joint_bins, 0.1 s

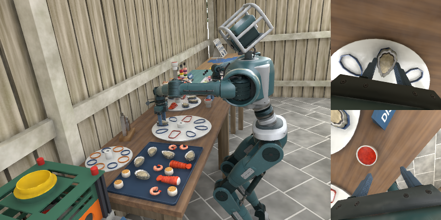R joints 82 99 -90 135 -94 83 -100, 276 -378 869, 1 2 -100, -70 -71 -2, 78. L joints 91 5 -110 58 -78 73 48, 558 22 819, 0 -1 -100, -5 -100 1, 47. Torso joints 333. Base. Camera -68 1366 1446, 38 -86 -35, -92 -37 -10

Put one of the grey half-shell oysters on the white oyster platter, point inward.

128 128 128 128 128 128 128 181 128 128 128 127 128 128 128 137 128 128 128 128
